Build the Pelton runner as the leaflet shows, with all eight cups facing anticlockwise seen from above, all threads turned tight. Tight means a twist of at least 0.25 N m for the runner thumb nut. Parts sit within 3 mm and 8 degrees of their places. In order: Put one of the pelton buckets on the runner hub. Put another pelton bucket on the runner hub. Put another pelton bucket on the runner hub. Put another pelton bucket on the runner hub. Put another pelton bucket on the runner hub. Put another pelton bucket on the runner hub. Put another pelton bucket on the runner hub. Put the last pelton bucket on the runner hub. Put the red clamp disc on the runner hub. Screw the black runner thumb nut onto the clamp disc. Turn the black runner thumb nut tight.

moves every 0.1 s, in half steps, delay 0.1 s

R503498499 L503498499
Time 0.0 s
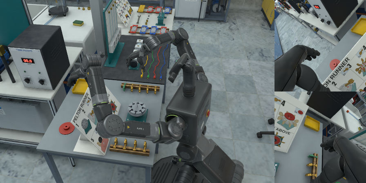C541 R498725570500600500411500546096t515488623i521606624m504606625r487607622l472604602e569698617 L430703500500600500589500454096t515512623i521394624m504394625r487393622l472396602e473701429

hold
Li501500500r500511501l500502501
Li502500500m501500500r500542494l502524507
Li502500500m502500500r502564467l506554496
Lr503551448l507561468
Ll504538454
Ll502511463
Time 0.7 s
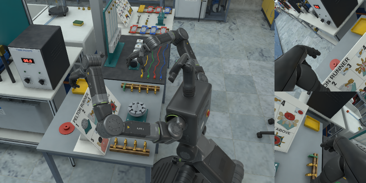C541 R498725570500600500411500546096t515488623i521606624m504606625r487607622l472604602e569698617 L430703500500600500589500454096t515512623i523394624m506394625r490460581l478458587e473701429

Ll500500484
Lr500500495l501500494
Ll500500498
Ri501500500r500489501l500498501
Ri502500500m501500500r500458494l502476507
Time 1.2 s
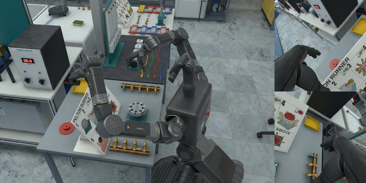C541 R498725570500600500411500546096t515488623i521606624m504606625r487606622l472604602e569698617 L430703500500600500589500454096t515512623i523394624m506394625r490460567l479461560e473701429

Rm502500500r502437467l506446496
Rm502500500r503449447l507439468
Ri501500500r502476456l505461455
Rr501496479l501489465
Rl500501483
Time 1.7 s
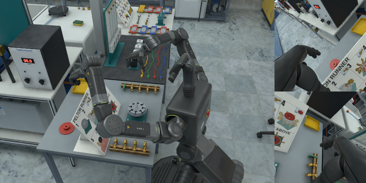C541 R498725570500600500411500546096t515488623i523605624m506606625r490539572l479538570e569698617 L430703500500600500589500454096t515512623i523394624m506394625r490460566l479461560e473701429

Rr500500498
Rr500501496l501500497 B499497502
B496490505
Rr500500498 B492481511
Rr500500499 B487471516
